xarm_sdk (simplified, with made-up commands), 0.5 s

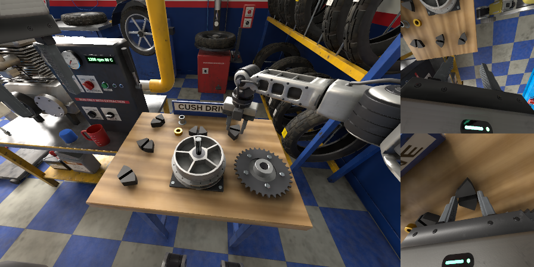R 552 -83 33, 0 0 -100, -28 -96 0, 45. L 290 263 312, 0 0 -100, -93 36 0, 60. Base. Head 6 45. Camera 121 9 427, 70 8 -71, 11 -99 0
right.set_servo_cartesian([551.9, -83.1, 33.4, -179.8, 0.0, -16.5])
right.set_gripper_position(350)
left.set_servo_cartesian([289.6, 262.9, 311.6, 179.8, 0.1, -111.1])
left.set_gripper_position(466)
base.move(0.0, 0.0, 0.0)
head.move(6.4, 45.3)

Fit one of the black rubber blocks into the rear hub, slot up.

right.set_servo_cartesian([546.5, -80.9, 49.1, -179.8, 0.0, -15.7])
right.set_gripper_position(216)
left.set_servo_cartesian([289.7, 262.7, 311.7, 179.8, 0.1, -111.1])
head.move(6.2, 45.2)
